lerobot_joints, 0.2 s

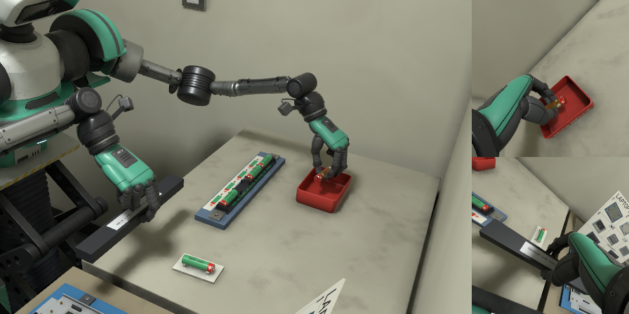R joints 101 51 -86 134 -123 88 -98, 444 -93 112, -1 0 -100, 100 1 -1, 30, tips 15 22 124, 23 67 126, 6 67 125, -10 43 55, -22 42 51. L joints 66 40 -33 70 53 -71 1, 686 332 65, 0 -1 -100, -99 16 0, 12, tips 15 -32 125, 23 -58 125, 7 -59 125, -10 -43 56, -22 -42 51. Torso joints 194. Base. Camera 927 -680 651, -38 79 -48, 88 46 6
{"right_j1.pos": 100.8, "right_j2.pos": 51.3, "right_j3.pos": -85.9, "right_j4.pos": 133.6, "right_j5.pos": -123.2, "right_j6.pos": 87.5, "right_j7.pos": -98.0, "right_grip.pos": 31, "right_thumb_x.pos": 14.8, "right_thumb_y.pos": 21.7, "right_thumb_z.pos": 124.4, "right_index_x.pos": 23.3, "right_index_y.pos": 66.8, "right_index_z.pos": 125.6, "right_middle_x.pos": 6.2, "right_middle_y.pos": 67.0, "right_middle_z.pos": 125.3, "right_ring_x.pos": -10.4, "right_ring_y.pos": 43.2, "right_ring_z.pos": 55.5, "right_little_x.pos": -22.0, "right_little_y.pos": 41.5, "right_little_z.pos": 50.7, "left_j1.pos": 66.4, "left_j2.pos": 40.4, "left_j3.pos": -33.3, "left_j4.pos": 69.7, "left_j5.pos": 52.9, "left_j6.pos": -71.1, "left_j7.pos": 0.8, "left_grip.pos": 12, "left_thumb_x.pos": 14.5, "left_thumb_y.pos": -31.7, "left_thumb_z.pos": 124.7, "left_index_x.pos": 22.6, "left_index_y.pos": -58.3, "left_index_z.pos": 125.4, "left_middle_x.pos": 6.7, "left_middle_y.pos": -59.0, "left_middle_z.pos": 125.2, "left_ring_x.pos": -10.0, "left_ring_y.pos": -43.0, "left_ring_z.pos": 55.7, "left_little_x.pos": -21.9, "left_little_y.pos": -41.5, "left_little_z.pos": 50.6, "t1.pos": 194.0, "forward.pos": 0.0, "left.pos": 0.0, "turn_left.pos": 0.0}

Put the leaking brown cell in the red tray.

{"right_j1.pos": 100.8, "right_j2.pos": 51.3, "right_j3.pos": -85.9, "right_j4.pos": 133.6, "right_j5.pos": -123.2, "right_j6.pos": 87.5, "right_j7.pos": -98.1, "right_grip.pos": 16, "right_thumb_x.pos": 17.2, "right_thumb_y.pos": 49.7, "right_thumb_z.pos": 115.8, "right_index_x.pos": 21.6, "right_index_y.pos": 51.6, "right_index_z.pos": 120.8, "right_middle_x.pos": 5.7, "right_middle_y.pos": 54.1, "right_middle_z.pos": 120.3, "right_ring_x.pos": -10.6, "right_ring_y.pos": 43.5, "right_ring_z.pos": 55.3, "right_little_x.pos": -21.5, "right_little_y.pos": 41.5, "right_little_z.pos": 50.7, "left_j1.pos": 64.7, "left_j2.pos": 39.7, "left_j3.pos": -33.6, "left_j4.pos": 68.4, "left_j5.pos": 52.3, "left_j6.pos": -68.6, "left_j7.pos": 0.2, "left_grip.pos": 1, "left_thumb_x.pos": 18.5, "left_thumb_y.pos": -60.7, "left_thumb_z.pos": 113.4, "left_index_x.pos": 20.8, "left_index_y.pos": -43.6, "left_index_z.pos": 119.5, "left_middle_x.pos": 5.6, "left_middle_y.pos": -46.8, "left_middle_z.pos": 119.2, "left_ring_x.pos": -10.3, "left_ring_y.pos": -42.4, "left_ring_z.pos": 55.9, "left_little_x.pos": -21.3, "left_little_y.pos": -41.1, "left_little_z.pos": 50.9, "t1.pos": 194.0, "forward.pos": -0.1, "left.pos": -0.1, "turn_left.pos": 0.0}
